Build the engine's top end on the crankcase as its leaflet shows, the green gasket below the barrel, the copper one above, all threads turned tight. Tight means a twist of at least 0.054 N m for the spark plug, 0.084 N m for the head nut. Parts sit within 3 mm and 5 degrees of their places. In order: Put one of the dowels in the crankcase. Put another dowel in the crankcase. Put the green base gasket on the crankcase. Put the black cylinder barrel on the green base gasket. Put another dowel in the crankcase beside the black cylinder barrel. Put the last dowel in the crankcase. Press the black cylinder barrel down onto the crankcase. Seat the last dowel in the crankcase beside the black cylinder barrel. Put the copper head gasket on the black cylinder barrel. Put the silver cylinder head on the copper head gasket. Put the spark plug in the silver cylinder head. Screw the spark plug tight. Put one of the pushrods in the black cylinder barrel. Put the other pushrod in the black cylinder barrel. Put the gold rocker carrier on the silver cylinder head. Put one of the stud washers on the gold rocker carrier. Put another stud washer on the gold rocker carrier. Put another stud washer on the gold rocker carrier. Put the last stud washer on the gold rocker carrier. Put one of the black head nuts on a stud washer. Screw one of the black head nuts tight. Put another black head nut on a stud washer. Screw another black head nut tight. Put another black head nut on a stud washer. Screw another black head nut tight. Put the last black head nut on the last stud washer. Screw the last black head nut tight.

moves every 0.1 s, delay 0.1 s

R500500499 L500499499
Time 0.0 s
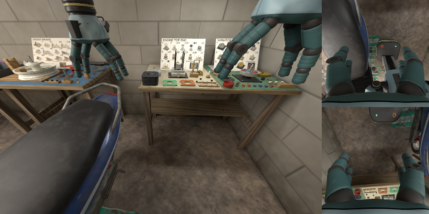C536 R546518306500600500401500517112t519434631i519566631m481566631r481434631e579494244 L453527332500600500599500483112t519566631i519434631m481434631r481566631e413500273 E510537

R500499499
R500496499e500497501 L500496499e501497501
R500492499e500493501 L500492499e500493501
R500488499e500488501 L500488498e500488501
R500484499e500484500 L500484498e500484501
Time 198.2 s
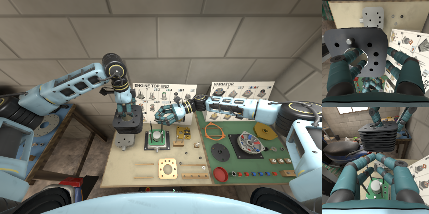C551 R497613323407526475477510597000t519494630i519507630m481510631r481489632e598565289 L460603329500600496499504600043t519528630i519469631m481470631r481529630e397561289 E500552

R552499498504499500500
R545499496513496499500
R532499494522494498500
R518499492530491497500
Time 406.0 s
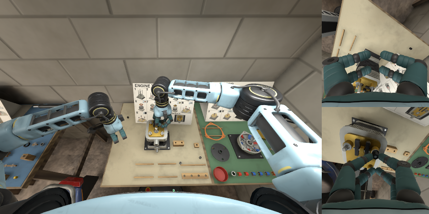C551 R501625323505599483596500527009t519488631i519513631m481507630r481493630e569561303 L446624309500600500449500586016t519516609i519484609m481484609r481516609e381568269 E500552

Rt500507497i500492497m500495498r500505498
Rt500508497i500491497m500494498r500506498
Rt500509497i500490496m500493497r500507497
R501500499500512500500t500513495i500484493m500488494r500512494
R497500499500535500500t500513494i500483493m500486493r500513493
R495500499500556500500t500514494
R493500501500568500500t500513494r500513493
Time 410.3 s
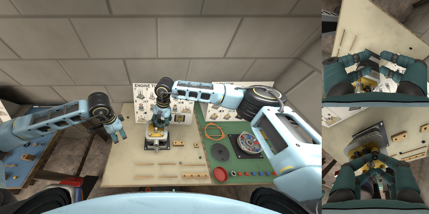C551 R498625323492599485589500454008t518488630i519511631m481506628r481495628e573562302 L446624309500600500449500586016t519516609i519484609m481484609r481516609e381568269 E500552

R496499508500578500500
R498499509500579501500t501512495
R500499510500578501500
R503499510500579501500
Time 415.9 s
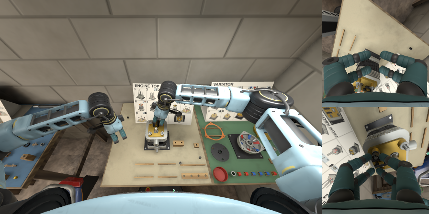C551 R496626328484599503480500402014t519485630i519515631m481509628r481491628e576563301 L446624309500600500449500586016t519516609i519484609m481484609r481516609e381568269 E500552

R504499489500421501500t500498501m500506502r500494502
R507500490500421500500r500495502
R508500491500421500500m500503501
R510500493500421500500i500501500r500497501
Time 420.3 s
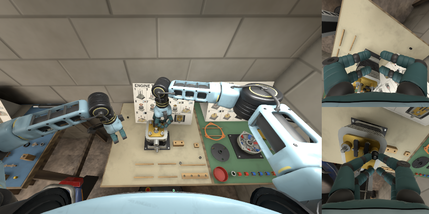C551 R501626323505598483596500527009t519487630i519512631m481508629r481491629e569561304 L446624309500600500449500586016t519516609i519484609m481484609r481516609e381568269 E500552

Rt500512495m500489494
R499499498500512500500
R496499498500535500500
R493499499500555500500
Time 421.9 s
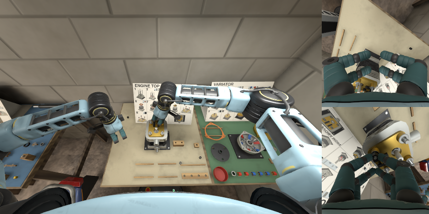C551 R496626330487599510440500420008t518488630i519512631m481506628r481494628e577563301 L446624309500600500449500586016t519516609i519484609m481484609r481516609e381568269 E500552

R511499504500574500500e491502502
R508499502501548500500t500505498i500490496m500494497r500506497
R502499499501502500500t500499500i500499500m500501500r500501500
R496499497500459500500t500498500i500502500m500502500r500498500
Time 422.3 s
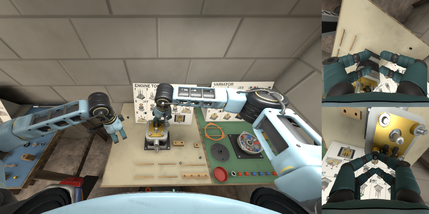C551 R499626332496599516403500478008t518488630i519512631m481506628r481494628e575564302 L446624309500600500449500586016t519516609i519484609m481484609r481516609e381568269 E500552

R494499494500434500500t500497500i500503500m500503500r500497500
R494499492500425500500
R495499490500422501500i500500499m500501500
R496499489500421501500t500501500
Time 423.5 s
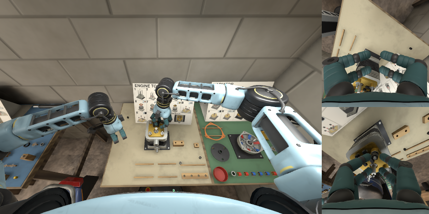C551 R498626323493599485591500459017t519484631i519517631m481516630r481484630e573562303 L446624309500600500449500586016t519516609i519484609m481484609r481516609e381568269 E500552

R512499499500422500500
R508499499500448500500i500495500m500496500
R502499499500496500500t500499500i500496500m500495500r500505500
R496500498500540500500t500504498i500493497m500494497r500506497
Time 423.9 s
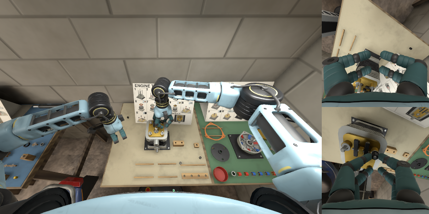C551 R501626323505599484595500532011t519486631i519513632m481513631r481487631e569560303 L446624309500600500449500586016t519516609i519484609m481484609r481516609e381568269 E500552

R492500499500565500500t500509496i500486493m500488494r500512494e509502498
R491500501500575500500t500514494i500481490m500484491r500516491
R491499503500578500500i500482491m500487493r500513493
R492499505500578501500m500489495
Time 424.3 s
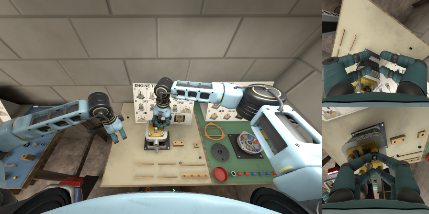C551 R498626323494599484593500464008t518487630i519511630m481506628r481494628e571561303 L446624309500600500449500586016t519516609i519484609m481484609r481516609e381568269 E500552

R494499507500578501500r500511495
R496499508500578501500
R498499509500579500500
R500499510500579500500
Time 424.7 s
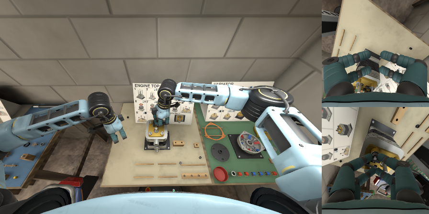C551 R496626326484599495530500405008t518488630i519511631m481506628r481494628e575562302 L446624309500600500449500586016t519516609i519484609m481484609r481516609e381568269 E500552

R503499510500579500500
R505499509500578501500
R507499508500578501500
R509499507500578501500
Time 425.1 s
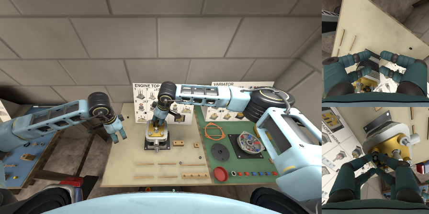C551 R496626330486599509445500417008t518488630i519512631m481506628r481494628e577562302 L446624309500600500449500586016t519516609i519484609m481484609r481516609e381568269 E500552

R511499505500579500500e491502502
Rt500505498i500490496m500494497r500506497
R502499500501507500500t500499500i500499500m500500499r500499500
R497499497501464500500t500497500i500502500m500502500r500498500
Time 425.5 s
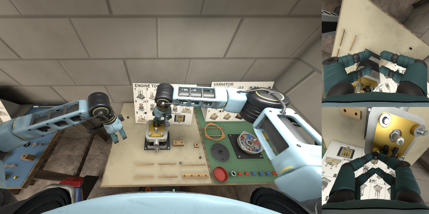C551 R499626332496599516403500477008t518488630i519512631m481506628r481494628e575563302 L446624309500600500449500586016t519516609i519484609m481484609r481516609e381568269 E500552

R494499495500439500500t500497500i500503500m500503500r500497500
R494499493500430500500
R495499491500427500500t500499500
R496499490500426500500
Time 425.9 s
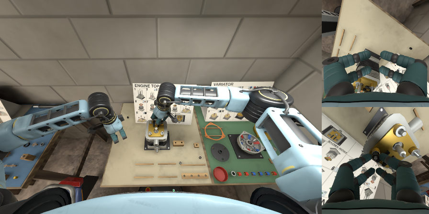C551 R496626330487599511436500424015t518485630i519516631m481509628r481491628e576562302 L446624309500600500449500586016t519516609i519484609m481484609r481516609e381568269 E500552

R498499489500426500500t500501500
R500499489500426501500t500500501i500501499m500504501r500496501
R502499489500426501500t500499501i500501500m500506502r500494502
R504500489500426501500t500498501m500506502r500494502
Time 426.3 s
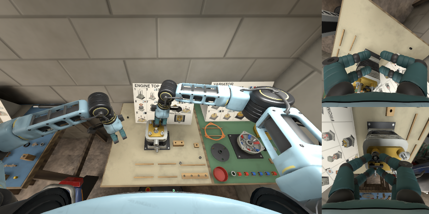C551 R496626327484599497514500401015t518485631i519516631m481510629r481490629e576562302 L446624309500600500449500586016t519516609i519484609m481484609r481516609e381568269 E500552

R506500490500426501500m500505502r500495502
R507499492500427500500
R509499493500427500500
R510499495500426500500t500505500i500495500m500496501r500504501
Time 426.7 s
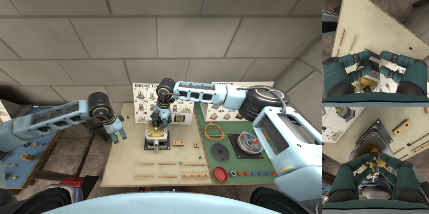C551 R498626324491599486583500444017t518484631i519517631m481516631r481484631e574562302 L446624309500600500449500586016t519516609i519484609m481484609r481516609e381568269 E500552

R511500497500426501500
R509500499500439501500t500503500i500495500
R506500499500461500500i500499499m500499499r500501499
R504499499t500506498i500492497m500493497r500507497
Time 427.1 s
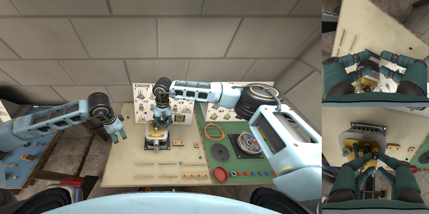C551 R501626323503598483598500518011t518486632i519513631m481512631r481488631e570561303 L446624309500600500449500586016t519516609i519484609m481484609r481516609e381568269 E500552

Rt500511495i500486493m500486493r500514493
Rt500514493i500481491m500482491r500518491
Rt500513494i500483492m500487493
R501499499500504500500t500510497i500487495m500492497r500508497
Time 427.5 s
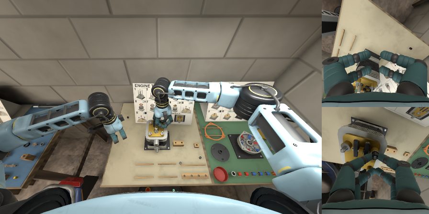C551 R501626323505598483596500528008t518488630i519512630m481506628r481494628e569560303 L446624308500600500449500586016t519516609i519484609m481484609r481516609e381568269 E500552

R498499499501524500500t500505499i500492498m500498500r500502500
R495499499501546500500e506500499
R493499500500563500500t500506498i500492497
R492499501500570501500t500507497i500491496m500496498r500504498
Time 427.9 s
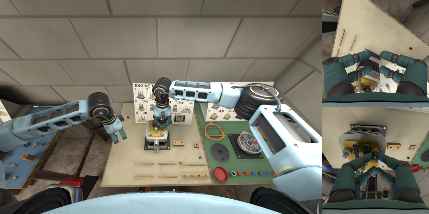C551 R500626323500599483600499498009t518487631i519512631m481507629r481494629e570561303 L446624309500600500449500586016t519516609i519484609m481484609r481516609e381568269 E500552

R492499503500573501500t500509496i500489495m500494497r500506497
R493499505500574501500t500510496i500487494m500492496r500508496
R495499507500574501500t500510495i500485493m500490495r500510495
R497499508500574500500t500511495i500483492m500489494r500511494
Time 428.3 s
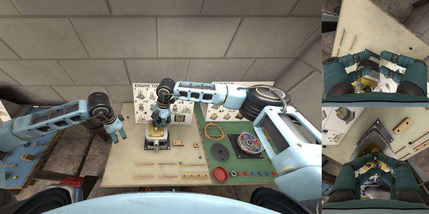C551 R497626324487599489566500425008t518488631i519512631m481506629r481494629e574561302 L446624309500600500449500586016t519516609i519484609m481484609r481516609e381568269 E500552

R499499509500574500500t500512495i500481491m500487494r500513494
R500499509500574500500
R503499509500573501500
R505499508500573501500t501512495r500512493
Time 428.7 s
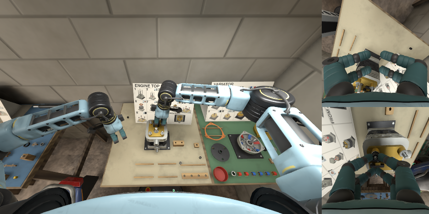C551 R496626328484599502488500401008t518488631i519512631m481506629r481495629e576562302 L446624309500600500449500586016t519516609i519484609m481484609r481516609e381568269 E500552

R507499508500573501500e497499501
R508499506500574500500
R510499505500574500500
R510499503500566500500t500509496i500485493m500491495r500509495
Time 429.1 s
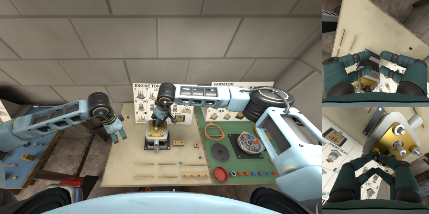C551 R497626331490599514418500442007t519489631i519512631m481506629r481495629e576562302 L446624309500600500449500586016t519516609i519484609m481484609r481516609e381568269 E500552

R505499500500526500500t500503499i500495498m500497499r500503499
R499499498500479500500t500499500i500501500m500501500r500499500
R494499495500444500500t500497500i500503500m500503500r500497500
R493499493500428500500t500495500i500504500m500504500r500496500
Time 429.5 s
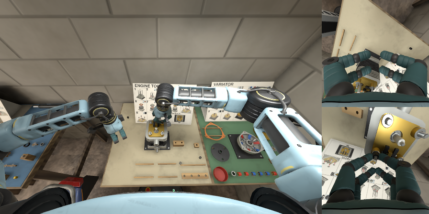C551 R498626331494599515408500461011t519488631i519514631m481507629r481493629e575563302 L446624309500600500449500586016t519516609i519484609m481484609r481516609e381568269 E500552

R494500491501423500500
R496499490501422501500
R497499489500422501500i500500499m500504501r500496501
R499499489500422501500i500499500m500505501r500495501e496496502
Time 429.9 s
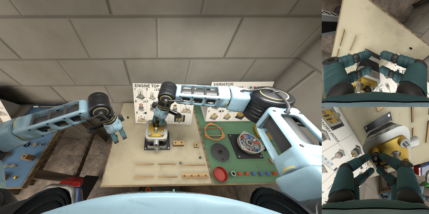C551 R496626329484599505470500405018t519483631i519517631m481510629r481490629e577562301 L446624309500600500449500586016t519516609i519484609m481484609r481516609e381568269 E500552

R502500489500421500500m500506501r500495501
R504500489500421500500i500500501m500505501r500496501
R506499490500421500500m500503501r500497501
R508499491500422501500
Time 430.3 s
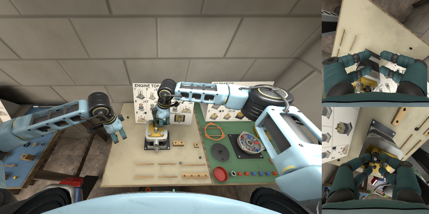C551 R496626325486599490555500417018t519483631i519517631m481516630r481485630e575561302 L446624309500600500449500586016t519516609i519484609m481484609r481516609e381568269 E500552

R510499493500422501500
R511499495500422501500t500504500i500494499m500496500r500504500
R512499498500421500500
R510499499500429500500t500504500i500494499m500496500r500504500
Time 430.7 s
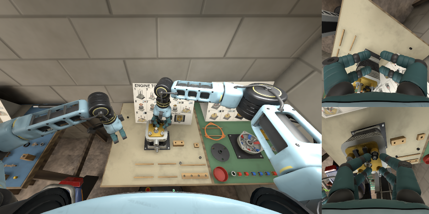C551 R499626323498599483600500491015t519484631i519515631m481515631r481485631e571560303 L446624309500600500449500586016t519516609i519484609m481484609r481516609e381568269 E500552

R505500499500471500500t500499500i500496500m500496500r500504500
R498500498500519500500t500502499i500496499m500497499r500502499
R494500498500555500500t500507497i500489495m500491496r500509496
R492500499500571500500t500512495i500482491m500485492r500515492
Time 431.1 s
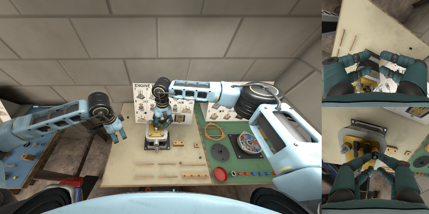C551 R501626323503599483599500516011t519486631i519512631m481511630r481489630e569560304 L446624309500600500449500586016t519516609i519484609m481484609r481516609e381568269 E500552

R491500501500577500500t500512495i500481491m500485493r500515493
R491499504500578500500t500512495
R493499506500579500500e512499497
R495499508500579501500
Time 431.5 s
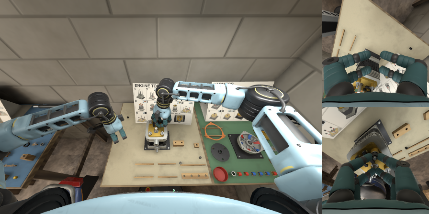C551 R497626324489599487576500435008t519487630i519511631m481506628r481494628e573561303 L446624309500600500449500586016t519516609i519484609m481484609r481516609e381568269 E500552

R497499509500579501500
R499499510500578501500
R501499510500578501500
R504499510500578500500
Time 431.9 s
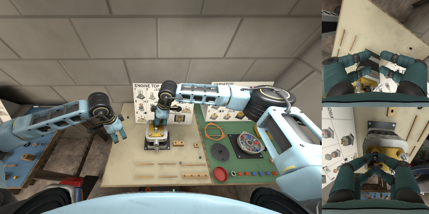C551 R496626327483599501497500400008t519488630i519512631m481506628r481494628e576561302 L446624309500600500449500586016t519516609i519484609m481484609r481516609e381568269 E500552

R506499509500579500500
R508499507500579500500
R510499506500579500500
R510499504500571500500t500508497i500485493m500492496r500508496e491502502
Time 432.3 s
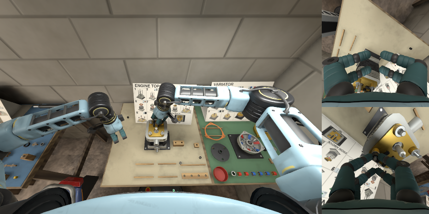C551 R497626331490599513420500440008t519488630i519512631m481506628r481494628e576562302 L446624309500600500449500586016t519516609i519484609m481484609r481516609e381568269 E500552

R505499501501531500500t500503499i500495498m500497499r500503499e497499501
R500499499501485500500t500499500i500501500m500501500r500499500e502497500
R495499496500450500500t500497500i500503500m500503500r500497500
R494499495500435500500t500497500
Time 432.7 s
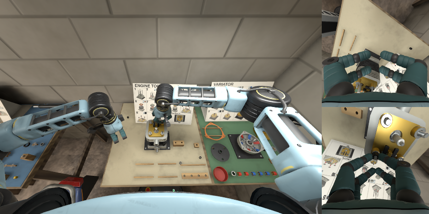C551 R498626331494599516407500464011t519487630i519514631m481507629r481493628e575562302 L446624309500600500449500586016t519516609i519484609m481484609r481516609e381568269 E500552

R494500492500430500500
R495500491500429501500t500501500m500501500r500499500
R497499490500428501500t500501500
R499499489500428501500
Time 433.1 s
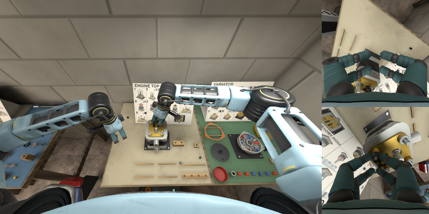C551 R496626329485599507460500409014t519485630i519516631m481509628r481491628e576561302 L446624309500600500449500586016t519516609i519484609m481484609r481516609e381568269 E500552

R501499489500428500500t500499500i500501500m500504501r500496501
R503500489500428500500t500503501i500495500m500501503r500499503
R504499490500428501500r500499503
R505499491500432501500t500499501i500495500
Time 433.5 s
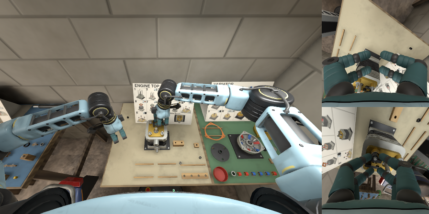C551 R496626326485599493539500408013t519486631i519514631m481511630r481489630e576561302 L446624309500600500449500586016t519516609i519484609m481484609r481516609e381568269 E500552

R505499493500451501500t500502498i500496498m500499499r500501499
Rt500507497i500489495m500492496r500508496
R502500498t500512495i500482491m500485492r500515492
R501500499501497500500t500510496i500485493m500488494r500512494
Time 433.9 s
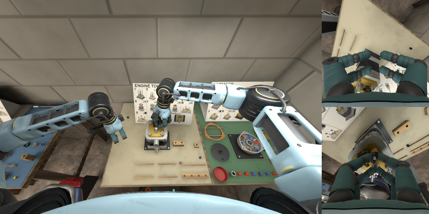C551 R497626324490598486580500440009t519487630i519512631m481507629r481493629e574561302 L446624309500600500449500586016t519516609i519484609m481484609r481516609e381568269 E500552

Rt500505498i500491496m500497498r500503498
Rt500504498i500493497m500499499r500501499
R501499499500500500500t500504499
Rt500508497i500487494m500493497r500507497
Rt500513495i500480490m500486493r500514493
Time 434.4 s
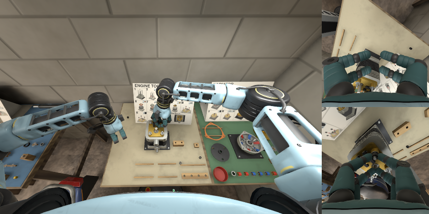C551 R497626324490599486581500441009t519487630i519512631m481507628r481493628e573561303 L446624309500600500449500586016t519516609i519484609m481484609r481516609e381568269 E500552

R500499500500511500500t500513494m500485492
R498499502500532500500t500514494i500479489m500485492r500514492e505497499
R497499504500551500500
R497499506500562500500t500514494i500476488m500483491r500516491
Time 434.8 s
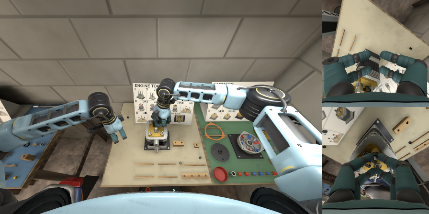C551 R497626324488599488568500427007t519488630i519511630m481505628r481494628e574561302 L446624309500600500449500586016t519516609i519484609m481484609r481516609e381568269 E500552

R498499507500565500500t500517492i500472484m500479488r500520488
R499499508500567500500t500520489i500468480m500476484r500524484
R501499508500566500500t500523487i500465476m500472480r500528480
R503499508500565500500t500526485i500462472m500469476r500531477
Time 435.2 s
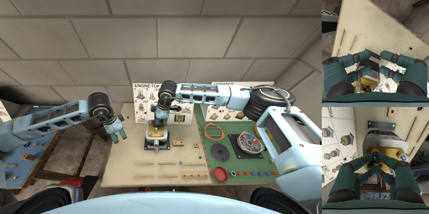C551 R495626327483599500501500400007t519488630i519511630m481505628r481495628e576561302 L446624309500600500449500586016t519516609i519484609m481484609r481516609e381568269 E500552

R504499507500559501500t500528483i500459468m500466472r500534473
R504499506500550501500
R504499504501537500500r500533473
Rt500524486i500462472m500469476r500530477
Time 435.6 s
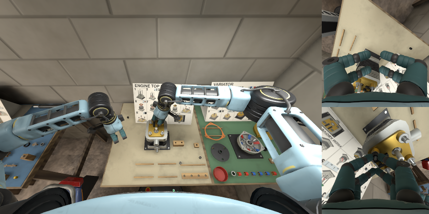C551 R496626330486599510440500420006t518489630i519511630m481505628r481495628e577561302 L446624309500600500449500586016t519516609i519484609m481484609r481516609e381568269 E500552

R502499501500510500500t501527483i500459467m500467472r500533473
R501499500500503500500
hold
hold
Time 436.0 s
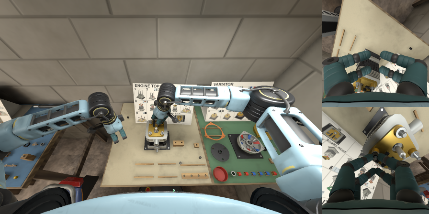C551 R497626330488599512430500428006t519489630i519511630m481505628r481495628e576562302 L446624309500600500449500586016t519516609i519484609m481484609r481516609e381568269 E500552

Rt500521489i500467478m500473481r500526482
Rt500508497i500487495m500490495r500510495
Rt500499500i500501500m500501500r500499500
Rt500497500i500503500m500503500r500497500
Rt500497500i500503500m500503500r500497500
hold
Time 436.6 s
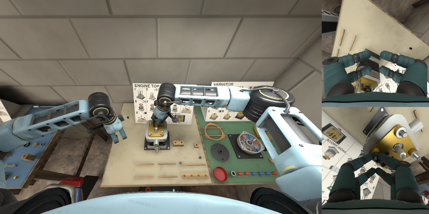C551 R497626330488599512430500428011t518487630i519514631m481507629r481493628e576561302 L446624309500600500449500586016t519516609i519484609m481484609r481516609e381568269 E500552

hold
Rt500501500
Rt500501500
Ri500501499m500503500r500498500
Rt500498500m500506501r500495501
Rt500497501i500502500m500507502r500493502
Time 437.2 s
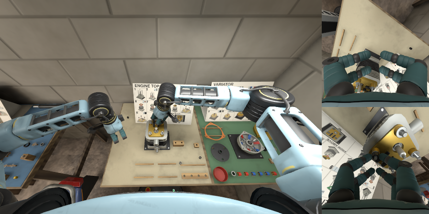C551 R497626330488599512430500428013t518486630i519515631m481509629r481491628e576561302 L446624309500600500449500586016t519516609i519484609m481484609r481516609e381568269 E500552

Rm500506502r500493502
Rt500498501r500495502
Rm500503501
Rr500498501
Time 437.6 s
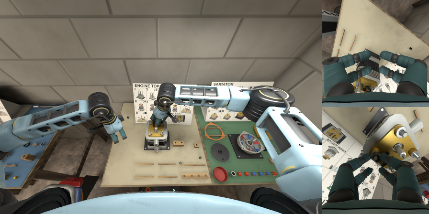C551 R497626330488599512431500428018t518483631i519517631m481516631r481484630e576561302 L446624309500600500449500586016t519516609i519484609m481484609r481516609e381568269 E500552

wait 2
R500499498500490500500t500505500i500496500m500496500r500505500
R500499497500482500500r500505500
R500499497500483500500t500505500i500496500m500495500
Rt500504500i500495500m500495500r500505500
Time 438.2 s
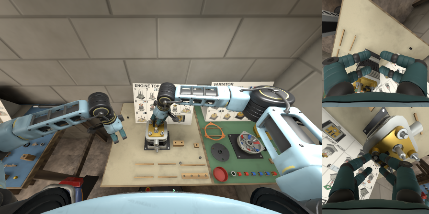C551 R496626330487599511437500422013t518486631i519515631m481515631r481486631e576561302 L446624309500600500449500586016t519516609i519484609m481484609r481516609e381568269 E500552

Rt500501500i500499500m500499500r500501500
Rt500505498i500492497m500493497r500507497
Rt500510495i500485493m500487494r500513493
Rt500513493i500480490m500483491r500517491
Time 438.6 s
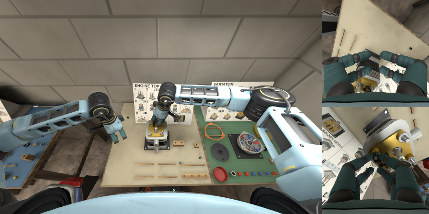C551 R496626330486599509444500417010t518488631i519514631m481511631r481489631e576561302 L446624309500600500449500586016t519516609i519484609m481484609r481516609e381568269 E500552

Rt500512494i500481491m500487493r500513493
Rt500512495i500480491m500488494r500512494
Rt500519491i500470483m500478487r500523487
Rt500528483i500459469m500467474r500534474
R501499500500508500500t500529482i500458468m500466473r500534473
R503499501500524500500
